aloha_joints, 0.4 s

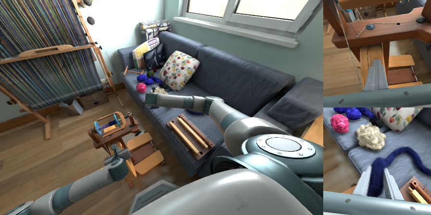R joints 52 35 -69 103 18 -98 -88, 699 -282 690, 54 -40 -74, -58 -81 0, 31. L joints 35 29 -87 121 -11 -97 -88, 506 104 588, 72 9 -68, 12 -99 0, 0. Torso joints 577. Base. Head -26 47. Camera 126 -35 1302, 61 -30 -73, -43 -90 0
[0.604, 0.507, -1.518, 2.119, -0.192, -1.689, -1.543, 0.00, 0.911, 0.613, -1.201, 1.799, 0.307, -1.705, -1.532, 0.25, 0.577, 0.000, 0.000, 0.000, -0.450, 0.820]

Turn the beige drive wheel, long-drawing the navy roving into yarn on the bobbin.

[0.604, 0.507, -1.518, 2.119, -0.192, -1.689, -1.543, 0.00, 0.910, 0.614, -1.201, 1.799, 0.307, -1.704, -1.533, 0.21, 0.577, 0.000, 0.000, 0.000, -0.449, 0.821]
